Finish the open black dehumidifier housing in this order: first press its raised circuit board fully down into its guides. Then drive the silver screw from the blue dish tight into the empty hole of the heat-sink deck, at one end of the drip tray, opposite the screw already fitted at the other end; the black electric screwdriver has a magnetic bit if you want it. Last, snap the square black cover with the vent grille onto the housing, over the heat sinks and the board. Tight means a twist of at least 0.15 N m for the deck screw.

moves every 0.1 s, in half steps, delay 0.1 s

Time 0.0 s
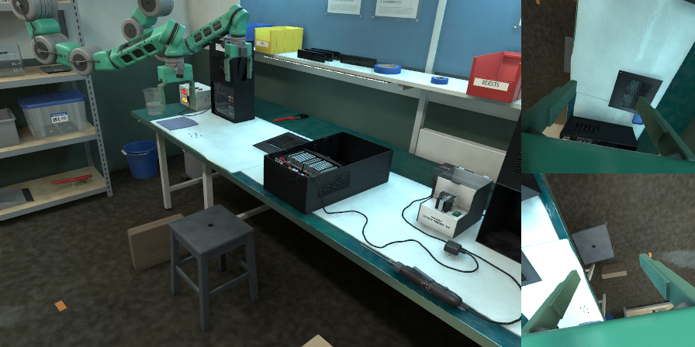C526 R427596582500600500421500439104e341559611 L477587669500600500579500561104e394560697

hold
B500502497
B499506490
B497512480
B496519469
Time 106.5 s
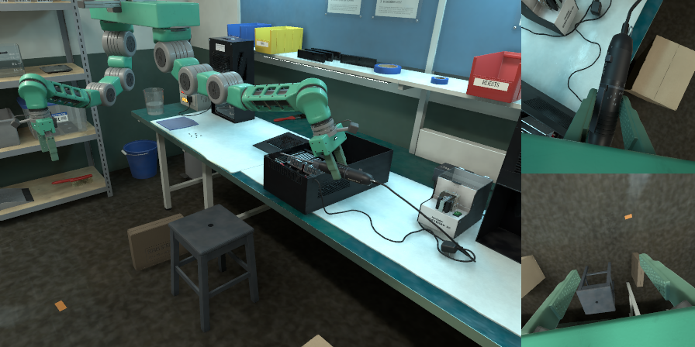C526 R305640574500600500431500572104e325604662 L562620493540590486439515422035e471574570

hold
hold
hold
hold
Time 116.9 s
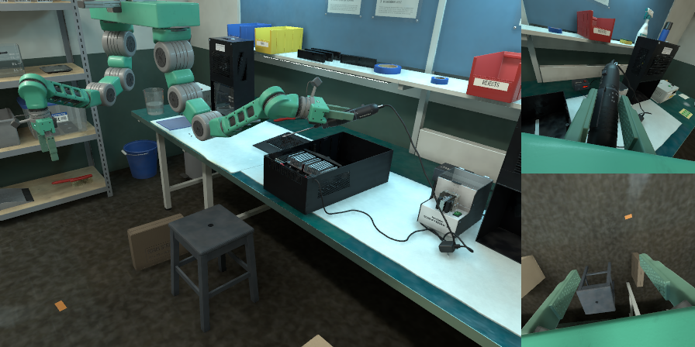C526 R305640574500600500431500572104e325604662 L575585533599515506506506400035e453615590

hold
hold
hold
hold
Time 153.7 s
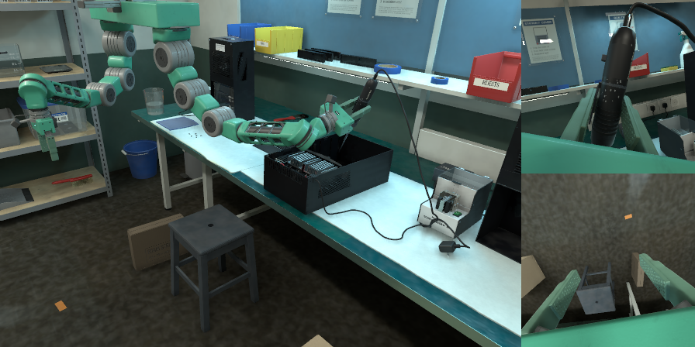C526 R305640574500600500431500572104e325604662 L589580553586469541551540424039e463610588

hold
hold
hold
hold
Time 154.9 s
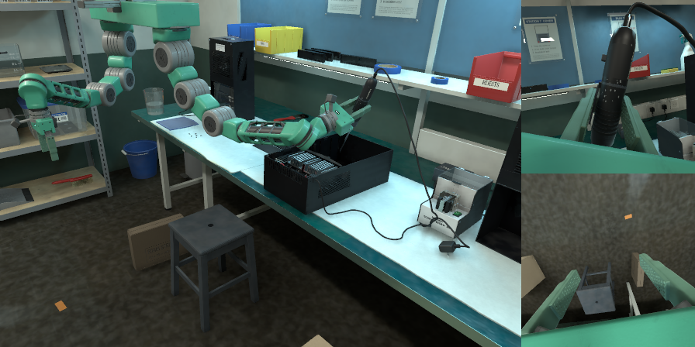C526 R305640574500600500431500572104e325604662 L589580554585468542552536422039e463609588

L501488507483502488500
L502490509483502488500
L501490507483502488500
L500492508485502487500
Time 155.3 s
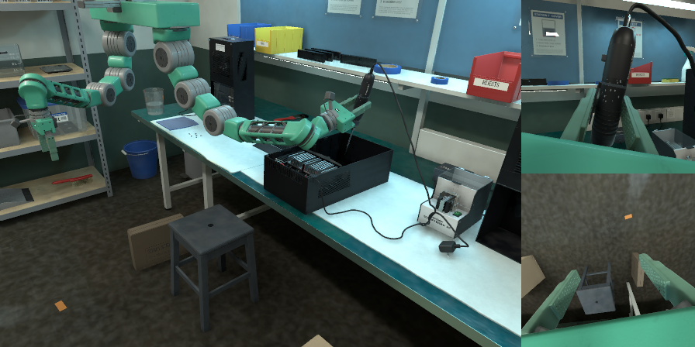C526 R305640574500600500431500572104e325604662 L589578555583466544553524419039e464608587

L500492508485502490500
L500494508485502490500
L498492507483502488500
L498494507485502487500
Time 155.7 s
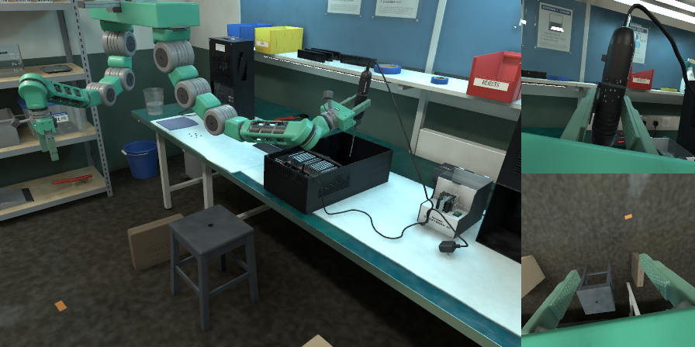C526 R305640574500600500431500572104e325604662 L589577557581465546553512416039e465608587

L498496507488500490500
L498498507490500493500
L500496503493500495500
hold
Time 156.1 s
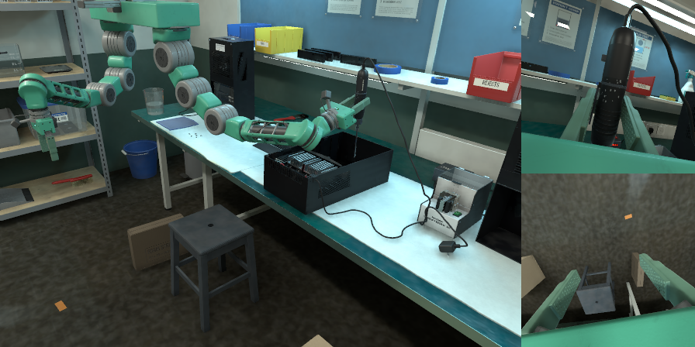C526 R305640574500600500431500572104e325604662 L588577558579464549553501415039e465607587

hold
hold
hold
hold
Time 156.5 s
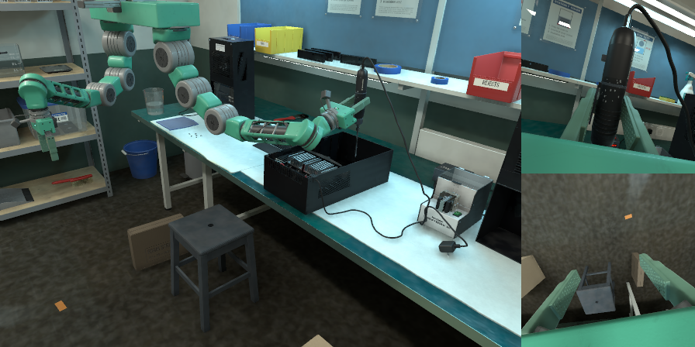C526 R305640574500600500431500572104e325604662 L588577558579464549553499415039e466607587

L501498501
hold
hold
hold
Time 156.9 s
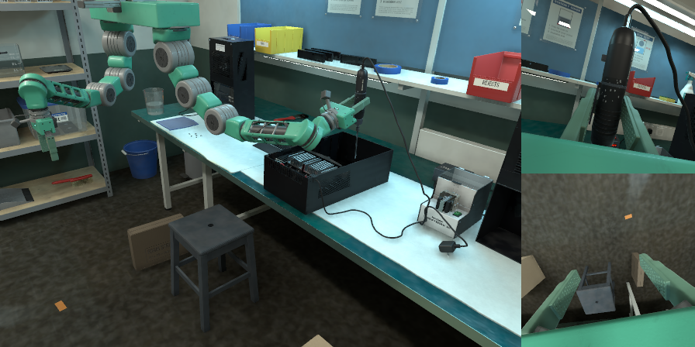C526 R305640574500600500431500572104e325604662 L588577558579464549553500415039e466607587

hold
hold
hold
hold
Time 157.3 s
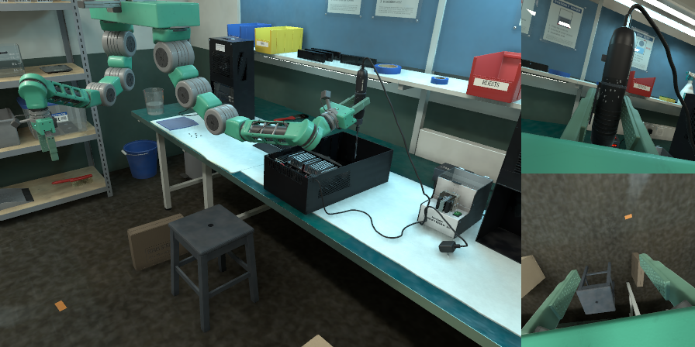C526 R305640574500600500431500572104e325604662 L588577558579464549553499415039e466607587

hold
hold
hold
hold
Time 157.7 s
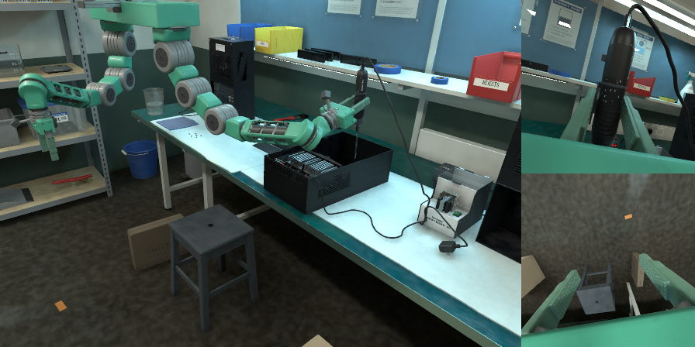C526 R305640574500600500431500572104e325604662 L588577558579464549553500415039e466607587

hold
hold
hold
hold
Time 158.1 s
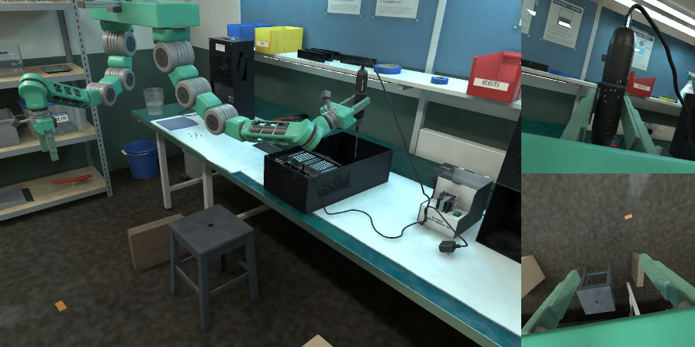C526 R305640574500600500431500572104e325604662 L588577558579464549553499415039e466607587

hold
hold
hold
hold
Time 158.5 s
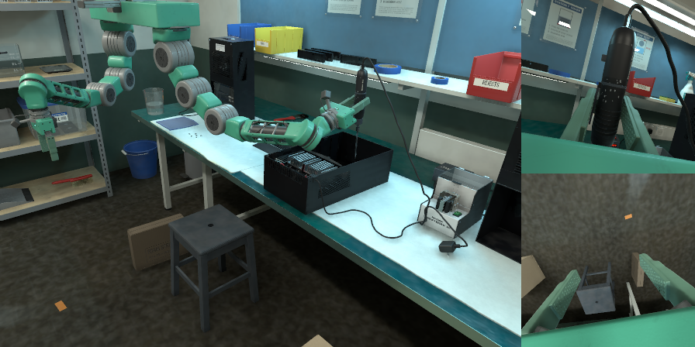C526 R305640574500600500431500572104e325604662 L588577558579464549553500415039e466607587

hold
hold
hold
hold
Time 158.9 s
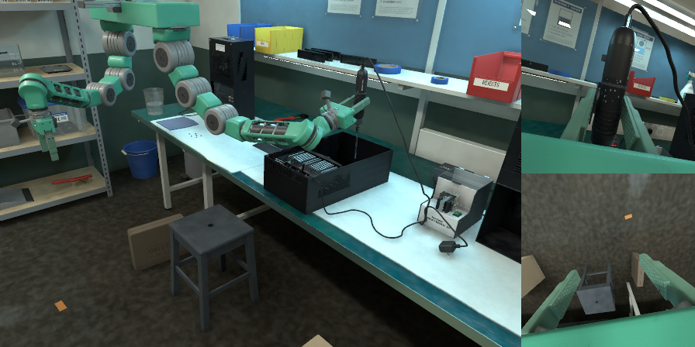C526 R305640574500600500431500572104e325604662 L588577558579464549553500415039e466607587

hold
hold
hold
hold
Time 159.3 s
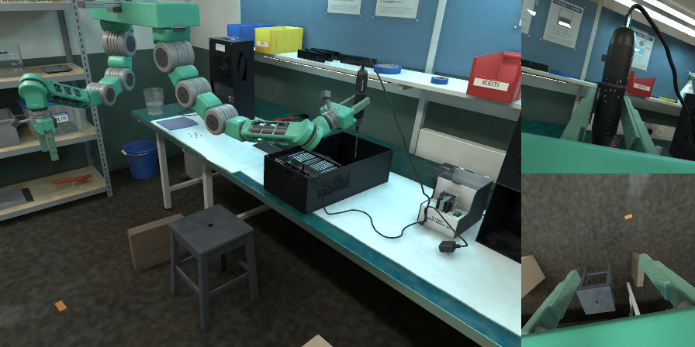C526 R305640574500600500431500572104e325604662 L588577558579464549553500415039e466607587

hold
hold
hold
hold
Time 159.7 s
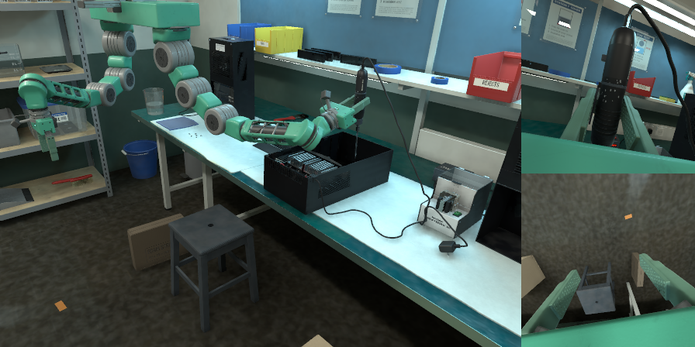C526 R305640574500600500431500572104e325604662 L588577558579464549553499415039e466607587

hold
hold
hold
hold
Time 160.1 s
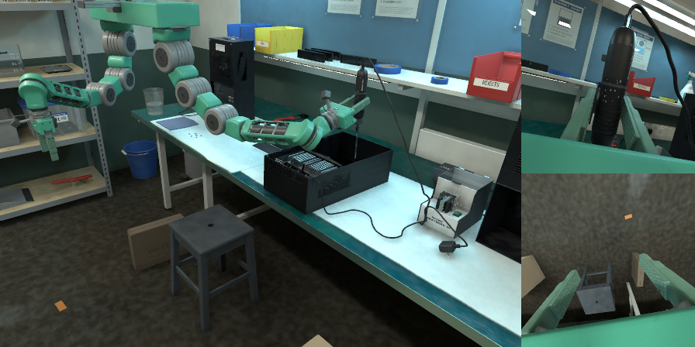C526 R305640574500600500431500572104e325604662 L588577558579464549553500415039e466607587

hold
hold
hold
hold
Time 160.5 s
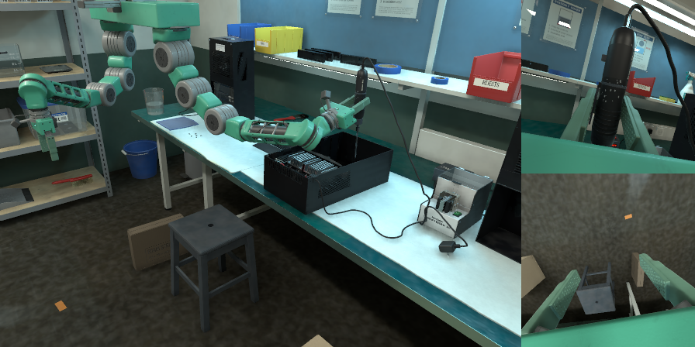C526 R305640574500600500431500572104e325604662 L588577558579464549553500415039e466607587

hold
hold
hold
hold
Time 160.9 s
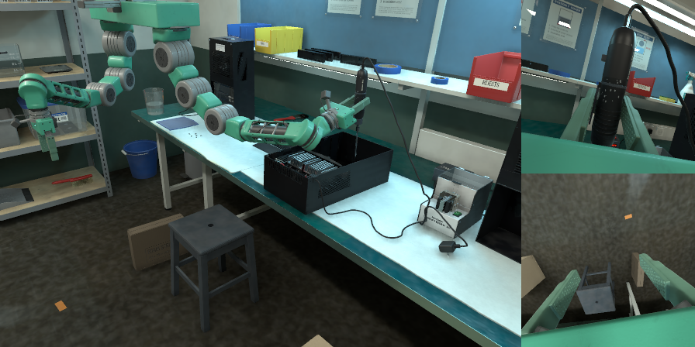C526 R305640574500600500431500572104e325604662 L588577558579464549553500415039e466607587

hold
hold
hold
hold
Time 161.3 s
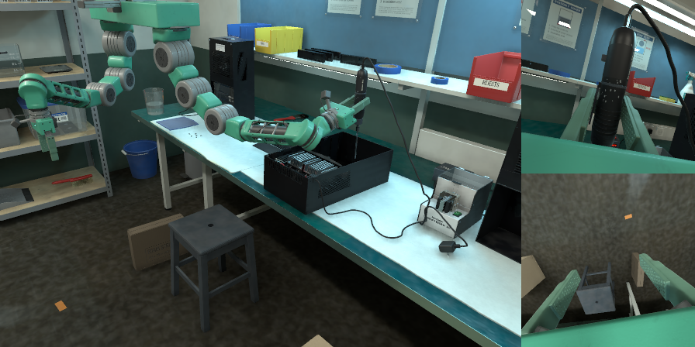C526 R305640574500600500431500572104e325604662 L588577558579464549553499415039e466607587

hold
hold
hold
hold
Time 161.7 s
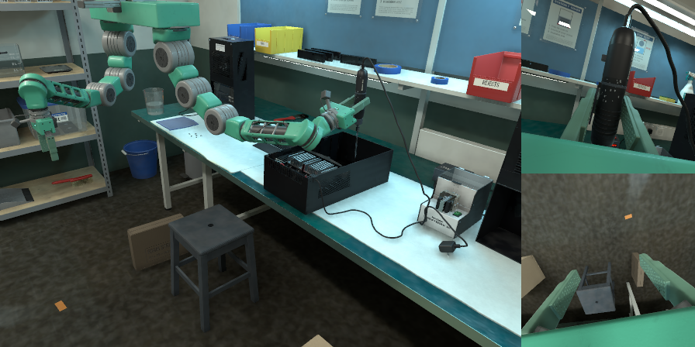C526 R305640574500600500431500572104e325604662 L588577558579464549553500415039e466607587

hold
hold
hold
hold
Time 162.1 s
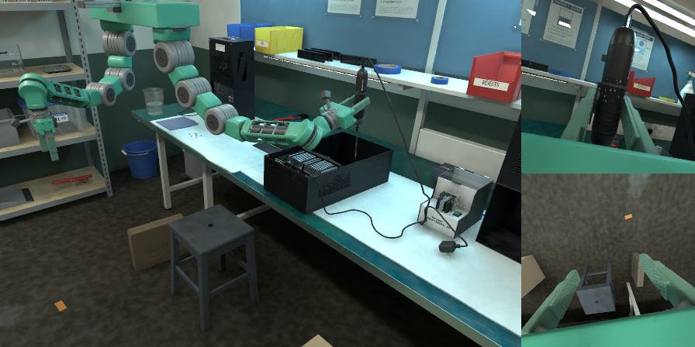C526 R305640574500600500431500572104e325604662 L588577558579464549553500415039e466607587

hold
hold
hold
hold
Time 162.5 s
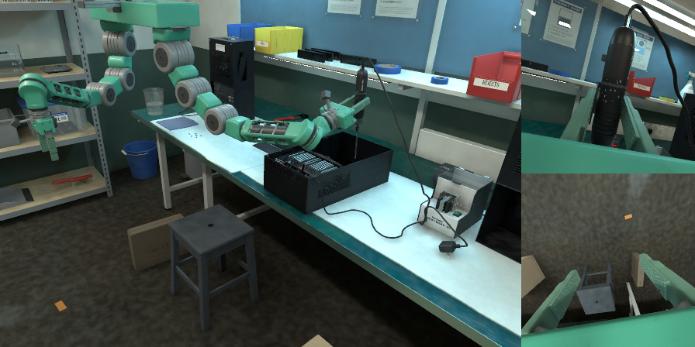C526 R305640574500600500431500572104e325604662 L588577558579464549553499415039e466607587

hold
hold
hold
hold
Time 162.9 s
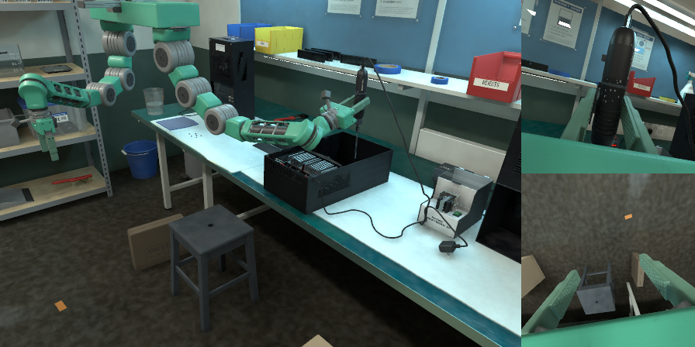C526 R305640574500600500431500572104e325604662 L588577558579464549553500415039e466607587

hold
hold
hold
hold
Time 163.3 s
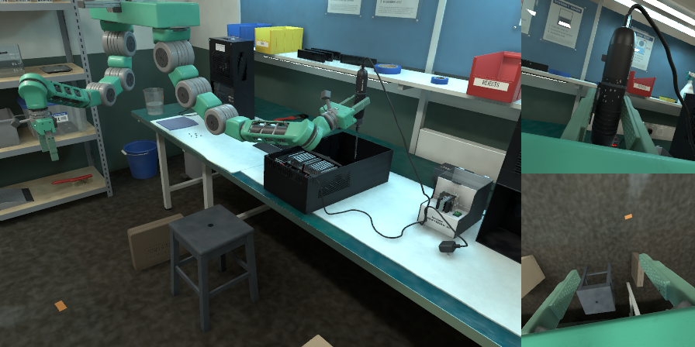C526 R305640574500600500431500572104e325604662 L588577558579464549553500415039e466607587

hold
hold
hold
hold
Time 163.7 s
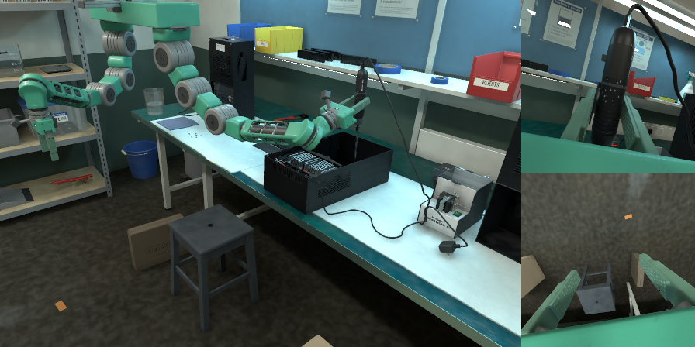C526 R305640574500600500431500572104e325604662 L588577558579464549553500415039e466607587

hold
hold
hold
hold
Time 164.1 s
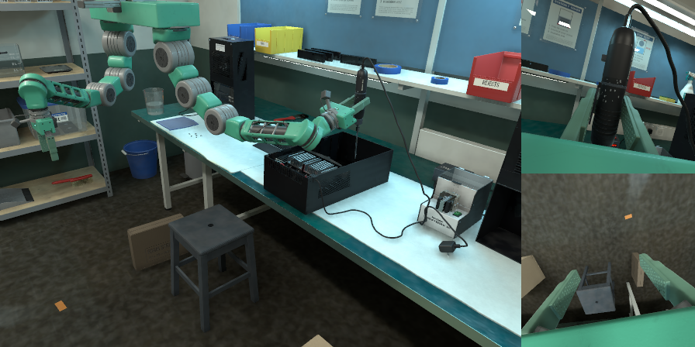C526 R305640574500600500431500572104e325604662 L588577558579464549553499415039e466607587

hold
hold
hold
hold
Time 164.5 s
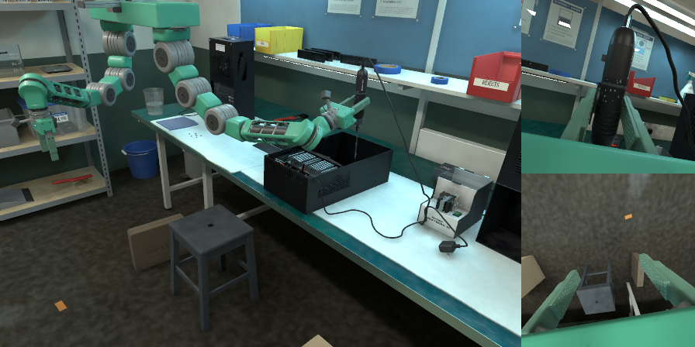C526 R305640574500600500431500572104e325604662 L588577558579464549553500415039e466607587

hold
hold
hold
hold
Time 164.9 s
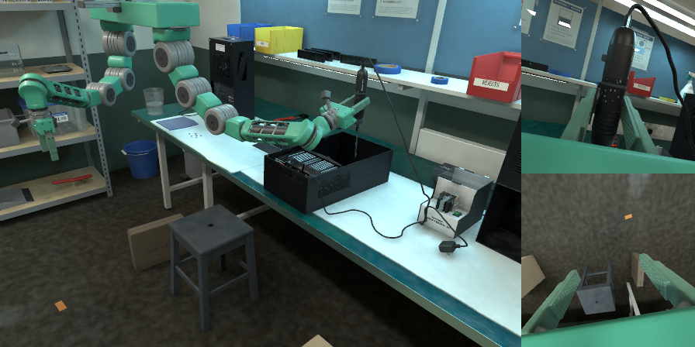C526 R305640574500600500431500572104e325604662 L588577558579464549553500415039e466607587

hold
hold
hold
hold
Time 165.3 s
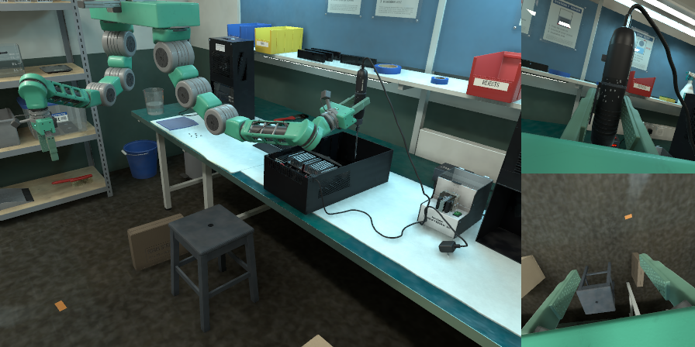C526 R305640574500600500431500572104e325604662 L588577558579464549553500415039e466607587

hold
hold
hold
hold
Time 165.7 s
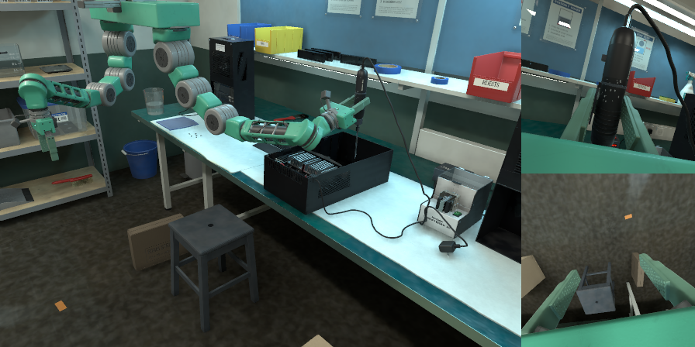C526 R305640574500600500431500572104e325604662 L588577558579464549553500415039e466607587

hold
hold
hold
hold
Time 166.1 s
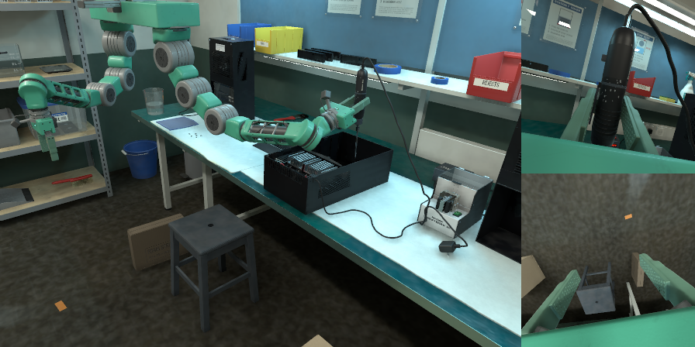C526 R305640574500600500431500572104e325604662 L588577558579464549553500415039e466607587

hold
hold
hold
hold
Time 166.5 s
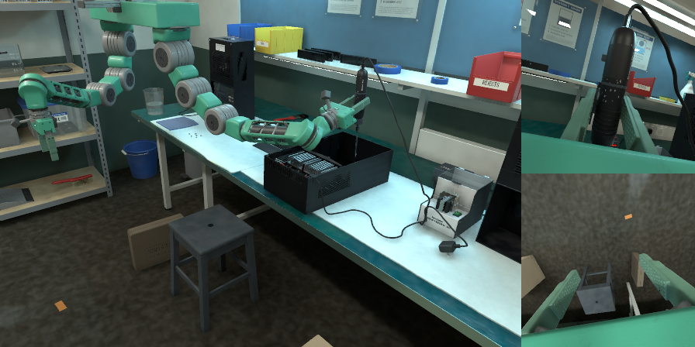C526 R305640574500600500431500572104e325604662 L588577558579464549553500415039e466607587

hold
hold
hold
hold
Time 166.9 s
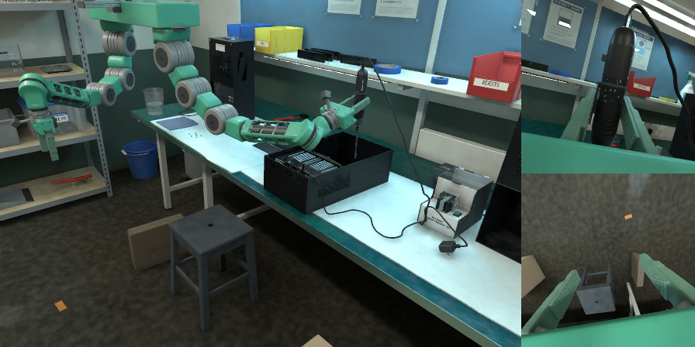C526 R305640574500600500431500572104e325604662 L588577558579464549553500415039e466607587

hold
hold
hold
hold
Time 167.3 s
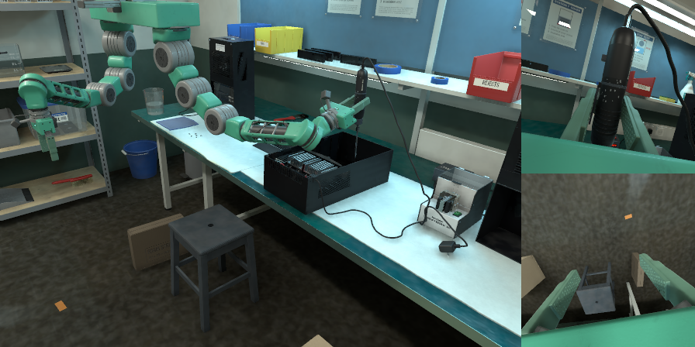C526 R305640574500600500431500572104e325604662 L588577558579464549553500415039e466607587

hold
hold
hold
hold
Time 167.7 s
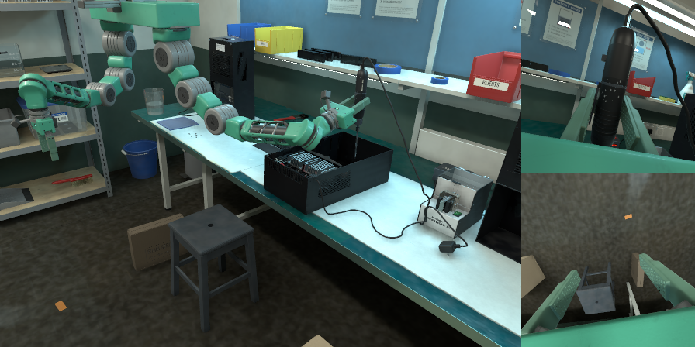C526 R305640574500600500431500572104e325604662 L588577558579464549553500415039e466607587

L500502500503500503500
L499510499504498507500
L497520497505496509500
L499526499
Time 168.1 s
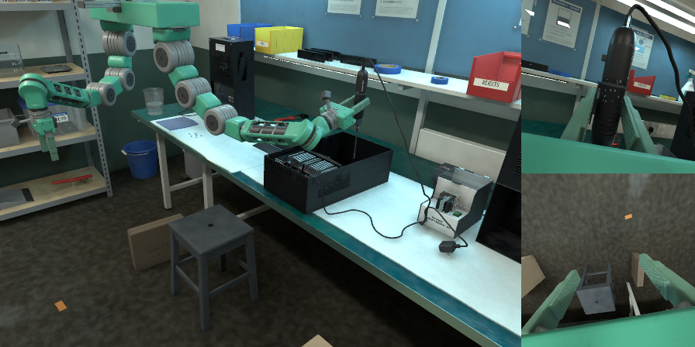C526 R305640574500600500431500572104e325604662 L588578558580465549553502415039e465608587

L501528499503498503500
L501528501
L500530500
L500528500
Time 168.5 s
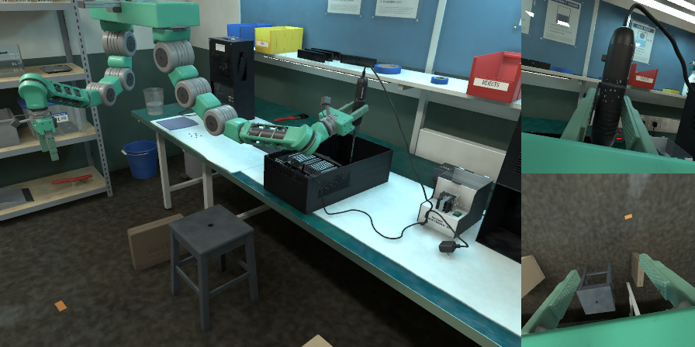C526 R305640574500600500431500572104e325604662 L588583558580466550554506416039e465608587

L501516499
hold
hold
hold
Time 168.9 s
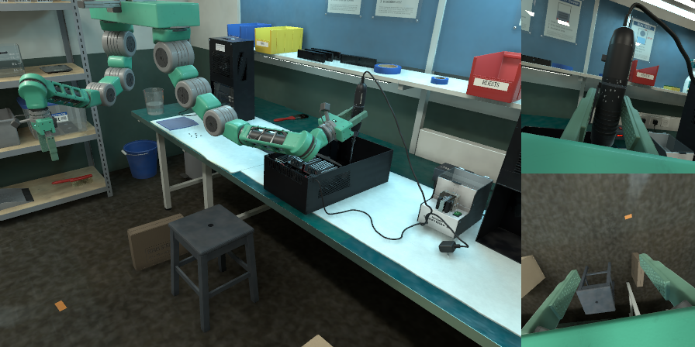C526 R305640574500600500431500572104e325604662 L588588558580466550554506416039e465609587

hold
hold
hold
hold
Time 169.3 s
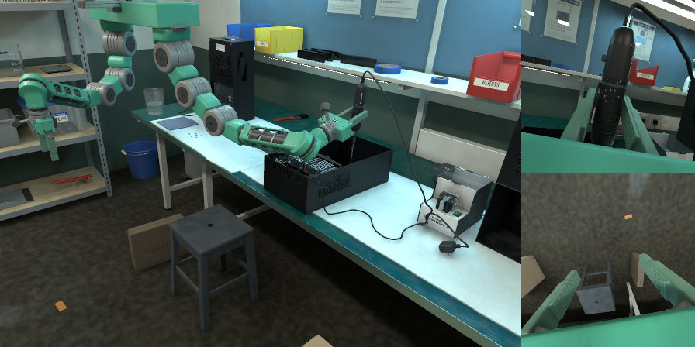C526 R305640574500600500431500572104e325604662 L588587558580466550554506416039e465609587

hold
hold
hold
hold
